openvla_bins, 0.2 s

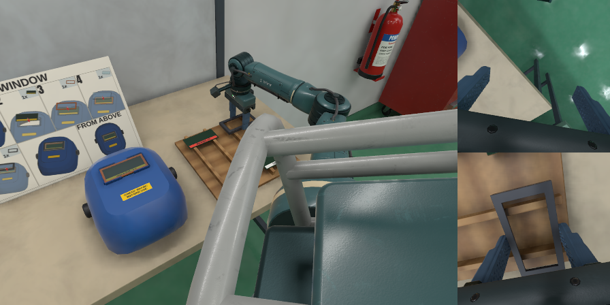R 35 -112 994, -1 71 71, -55 -59 59, 64. L -276 165 228, -1 72 70, -31 66 -68, 110. Base. Camera 646, 1 -72 -70

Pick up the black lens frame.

123 120 113 128 128 128 109 128 128 128 128 128 128 255 128 128 128
